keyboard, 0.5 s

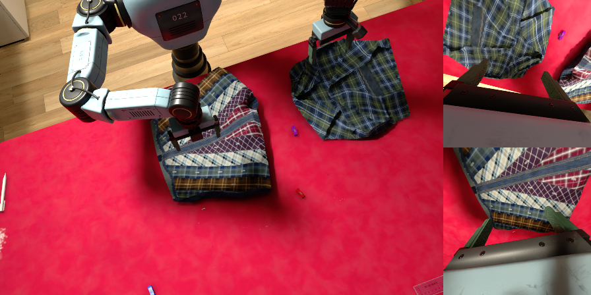R -160 954 484, 0 100 0, 95 0 32, 110. L 237 904 732, 4 100 -7, -91 1 -41, 110. Camera 1108, -8 90 43, 100 9 0

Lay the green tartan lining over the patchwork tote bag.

L> d82 r15 w42 k4 q7 l1
